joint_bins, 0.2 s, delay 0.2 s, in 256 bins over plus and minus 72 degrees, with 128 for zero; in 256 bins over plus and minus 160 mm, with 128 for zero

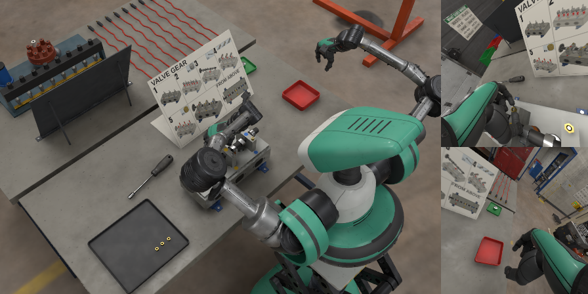R joints 122 87 -88 114 -103 85 -140, 472 -400 251, -1 0 -100, 97 -26 -1, 22, tips 15 21 124, 16 72 125, 6 44 74, -10 40 66, -21 39 60. L joints 135 25 -119 109 86 -88 122, 493 96 153, 0 0 -100, -71 -71 0, 7, tips 17 -31 105, 18 -63 108, 7 -44 69, -10 -40 59, -21 -39 54. Torso joints 227. Base. Camera -257 697 1404, 47 -38 -80, -65 -76 -2

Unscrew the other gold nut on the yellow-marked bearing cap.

128 128 128 128 128 128 128 59 128 128 128 128 128 128 128 128 128 128 128 128 128 128 128 127 144 128 132 127 153 81 20 128 128 128 128 128 128 128 128 128 128 128 129 128 128 130 127 128 128 128
